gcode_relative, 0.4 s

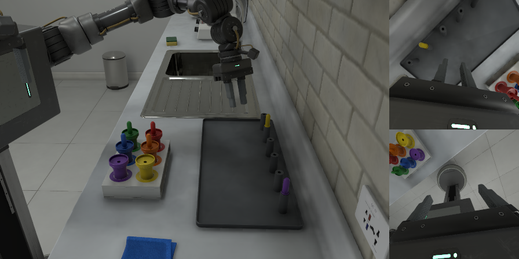R 296 -112 342, 0 0 -100, 0 -100 0, 110. L 642 370 160, 27 -20 -94, -58 -82 1, 30. Base. Camera 909 -556 606, -35 80 -49, 92 40 -2

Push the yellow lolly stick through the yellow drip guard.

T2 G91 G1 X63.9 Y49.5 Z-13.8
